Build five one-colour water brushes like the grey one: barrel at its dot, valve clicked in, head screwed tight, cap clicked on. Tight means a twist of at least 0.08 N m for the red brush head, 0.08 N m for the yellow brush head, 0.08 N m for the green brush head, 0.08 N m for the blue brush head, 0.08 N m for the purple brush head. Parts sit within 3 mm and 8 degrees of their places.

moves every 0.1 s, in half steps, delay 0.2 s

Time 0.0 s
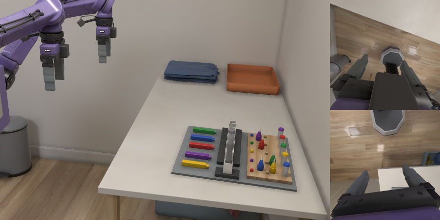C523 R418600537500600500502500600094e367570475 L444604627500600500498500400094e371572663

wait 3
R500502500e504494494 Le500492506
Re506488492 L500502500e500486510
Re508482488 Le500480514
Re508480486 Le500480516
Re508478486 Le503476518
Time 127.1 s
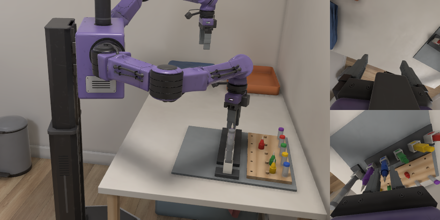C523 R565645568500600500541500591022e503587511 L549604698500600500511500401094e474546737

R498500500500636500500e500518498
R500500500500640500500
R500502500500640500500
R500500500500638500500
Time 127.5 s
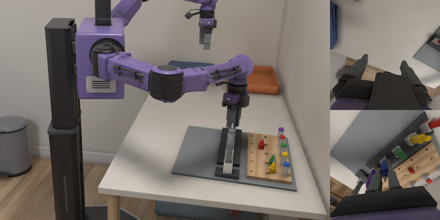C523 R565645568500600500575500567021e503588511 L549604698500600500511500401094e474547737

R500500500500638500500e500518502
R500500502500638500500
R500502502500640500500
R500502500502640500500
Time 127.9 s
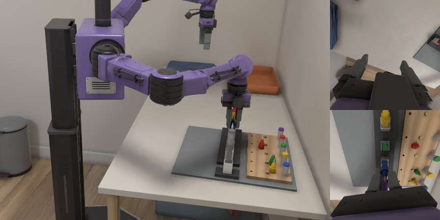C523 R565645568500600500599500489021e504591512 L549603698500600500511500401094e474547737

R500500500502640500500
R500500500500638500500e498520500
R500500502500634500500
R500500502500608500500
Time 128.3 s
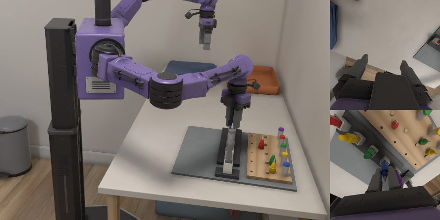C523 R565646568500600500558500419021e503593512 L549603698500600500511500401094e474547737

R500500500500578498500
R500500500500556498500
R500500500500548500500
R500500500500546500500
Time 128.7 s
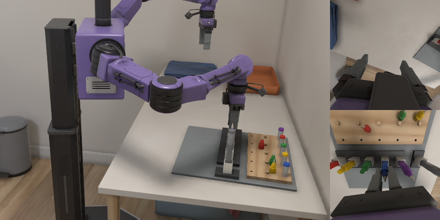C523 R565646568500600500493500400021e504596512 L549603698500600500511500401094e474547737

R502500500500550500500
R500500500500576500500e498518502
R500500500500606500500
R500502500500630498500
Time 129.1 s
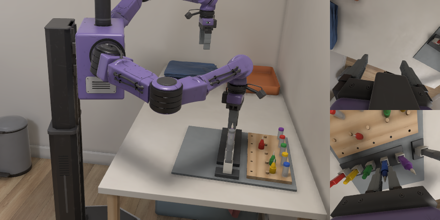C523 R565646568500600500461500408021e504598512 L549603698500600500511500401094e474547737

R500502500500638498500
R500502500500638498500
R502500500500638500500e498530506
R502500500500638500500
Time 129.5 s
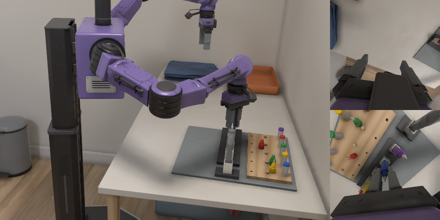C523 R565646568500600500413500451021e503601513 L549603698500600500511500401094e474546737

R502502500500640500500
R500500500500640500500
R500500500500640500500
R500500500500638498500
